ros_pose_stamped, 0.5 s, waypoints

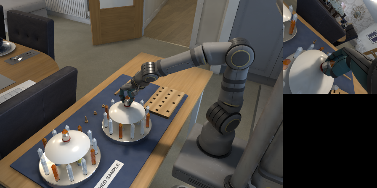R 460 63 985, -1 0 -100, 98 -20 -1, 18, tips 12 24 104, 20 54 105, 5 55 106. Base. Camera 49 745 1607, 36 -72 -59, -88 -47 4
pose: {position: {x: 0.4601, y: 0.0625, z: 0.9855}, orientation: {x: -0.773, y: -0.634, z: 0.004, w: 0.006}}
gripper: {position: 0.0176}
thumb: {thumb_x: 0.0119, thumb_y: 0.0241, thumb_z: 0.1040}
index: {index_x: 0.0203, index_y: 0.0536, index_z: 0.1054}
middle: {middle_x: 0.0048, middle_y: 0.0550, middle_z: 0.1060}
base: {forward: 0.0000, left: 0.0000, turn_left: 0.000}

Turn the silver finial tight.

pose: {position: {x: 0.4608, y: 0.0635, z: 0.9859}, orientation: {x: -0.998, y: -0.070, z: -0.001, w: -0.003}}
gripper: {position: 0.0028}
thumb: {thumb_x: 0.0142, thumb_y: 0.0398, thumb_z: 0.0994}
index: {index_x: 0.0186, index_y: 0.0443, index_z: 0.1024}
middle: {middle_x: 0.0046, middle_y: 0.0443, middle_z: 0.1017}
base: {forward: -0.0002, left: 0.0000, turn_left: 0.000}
